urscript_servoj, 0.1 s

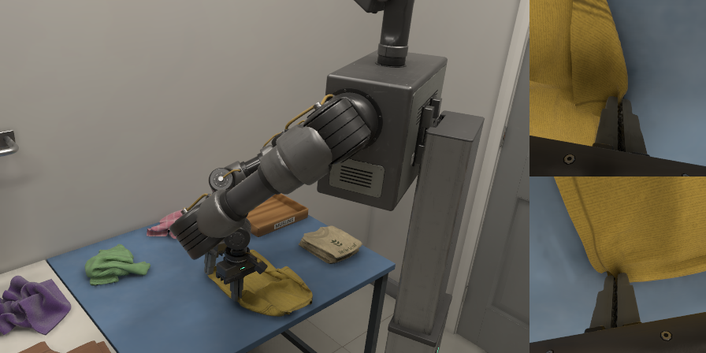R joints 49 -10 -74 33 -55 -33 45, 514 42 824, 5 14 -99, -93 37 0, 2. L joints 45 17 -89 87 -72 -41 131, 372 112 828, 0 0 -100, 37 93 0, 3. Torso joints 944. Base. Camera -244 1152 1755, 42 -81 -41, -88 -48 4
servoj([0.8534, -0.1729, -1.2886, 0.5837, -0.9541, -0.5706, 0.7781]) # right
rq_move(249) # right
servoj([0.7898, 0.3001, -1.5448, 1.5104, -1.2628, -0.7197, 2.2788]) # left
rq_move(247) # left
set_torso([0.944])
set_base([0.000, 0.000, 0.0000])

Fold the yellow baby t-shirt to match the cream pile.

servoj([0.8328, -0.0828, -1.2749, 0.7676, -0.9796, -0.6011, 0.8433]) # right
rq_move(252) # right
servoj([0.8282, 0.2841, -1.5810, 1.5490, -1.2960, -0.6986, 2.3635]) # left
rq_move(253) # left
set_base([0.000, 0.000, -0.0001])
